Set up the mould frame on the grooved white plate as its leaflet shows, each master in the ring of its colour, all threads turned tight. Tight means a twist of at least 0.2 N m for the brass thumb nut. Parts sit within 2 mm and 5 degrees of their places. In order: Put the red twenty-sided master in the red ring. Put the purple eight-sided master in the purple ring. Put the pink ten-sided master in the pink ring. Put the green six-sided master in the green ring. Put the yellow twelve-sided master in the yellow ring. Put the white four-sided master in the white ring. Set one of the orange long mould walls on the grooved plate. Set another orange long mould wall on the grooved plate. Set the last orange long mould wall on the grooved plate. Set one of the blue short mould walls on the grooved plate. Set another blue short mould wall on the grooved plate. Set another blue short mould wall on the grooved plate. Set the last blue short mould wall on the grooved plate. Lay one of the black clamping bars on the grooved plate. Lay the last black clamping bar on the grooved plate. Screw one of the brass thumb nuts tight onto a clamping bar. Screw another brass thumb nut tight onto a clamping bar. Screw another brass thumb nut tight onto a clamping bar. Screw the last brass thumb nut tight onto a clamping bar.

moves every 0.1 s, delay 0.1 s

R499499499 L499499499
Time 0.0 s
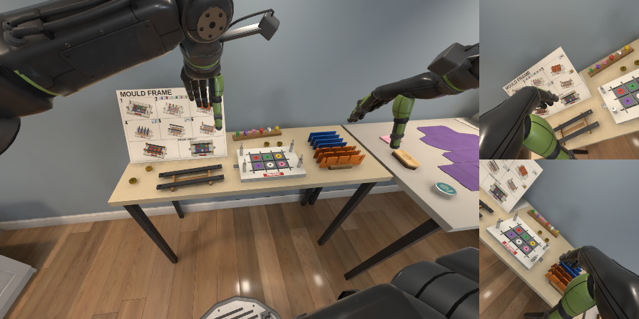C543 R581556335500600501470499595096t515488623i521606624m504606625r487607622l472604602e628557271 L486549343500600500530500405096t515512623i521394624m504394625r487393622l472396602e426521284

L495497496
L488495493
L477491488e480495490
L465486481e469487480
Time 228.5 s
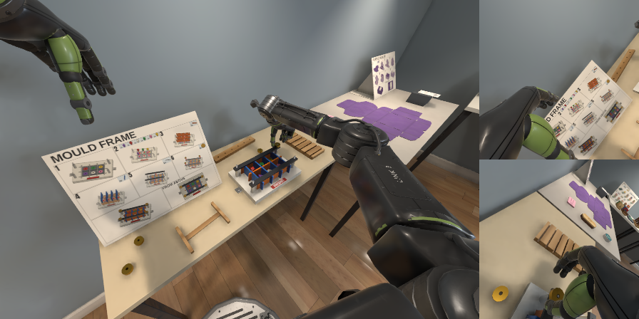C543 R546614404498600500580501560044t516514625i524573625m506573625r491540566l479539560e570562326 L441531320500600500530500405096t515512623i521394624m504394625r487393622l472396602e392517256

R513498503t501506499
R512499498t498505499e507498498
R511499494t496504499e511498497
R508499490t494502500e513498497
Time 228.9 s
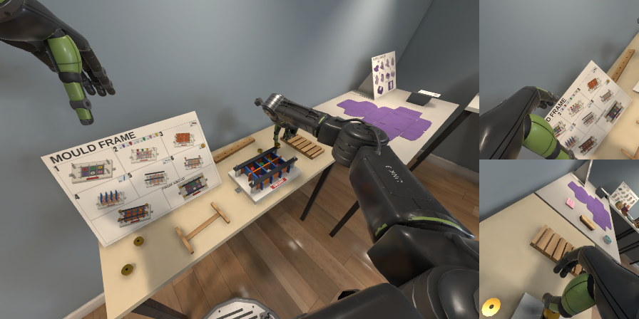C543 R550615407498600500580501559038t523521624i524573625m506573625r491540566l479539560e571562325 L441532319500600500530500404096t515512623i521394624m504394625r487393622l472396602e391517255

R505499486t492500500
R500499485t490497501
R494500486t490494501
R488500490t492491501
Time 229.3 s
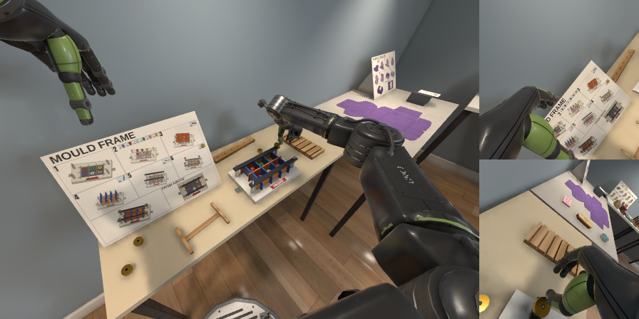C543 R553614402499600500581501559030t518528623i524573625m506573625r491540566l479539560e577561323 L441531319500600500530500405096t515512623i521394624m504394625r487393622l472396602e391517255

R485499494t496490501
R484499499t500489501
R486499503t503491501
R490499503t507493501
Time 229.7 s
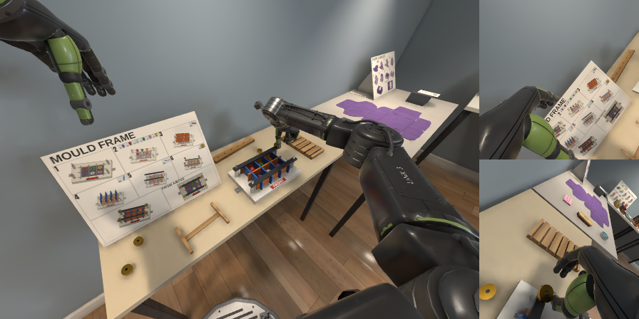C543 R549615400499600500581501559037t507521624i524573625m506573625r491540566l479539560e576561324 L441531319500600500530500405096t515512623i521394624m504394625r487393622l472396602e391517256

Rt508498501
Rt507502501
Rt504504500
R500498499t503505500
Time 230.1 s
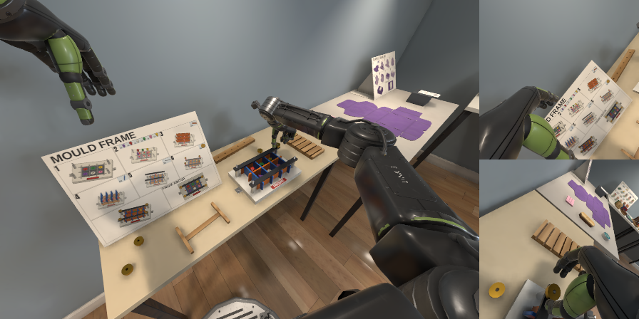C543 R546615401499600500580501559044t514514625i524573625m506573625r491540566l479539560e574561325 L441531319500600500530500405096t515512623i521394624m504394625r487393622l472396602e391517255

R499498504t502506499
R498498509t501507499
R502499511t502508499
R506499510t501509499
